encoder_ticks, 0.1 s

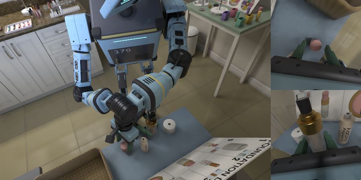R joints 61 15 -42 107 -150 43 2, 579 43 45, 63 72 -29, 75 -66 0, 46. L joints 117 -6 -83 50 -100 80 5, 627 -86 46, 14 -16 -98, -77 -63 0, 56. Torso joints 337. Base. Camera 943 1 708, -68 -1 -74, 10 99 -11
2738,2220,1568,3261,345,2532,2075,46,3374,1976,1101,2616,911,2959,2107,56,337,0,0,2048

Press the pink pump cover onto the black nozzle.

2739,2220,1567,3262,345,2536,2075,36,3363,1973,1095,2610,905,2947,2104,56,337,0,0,2048
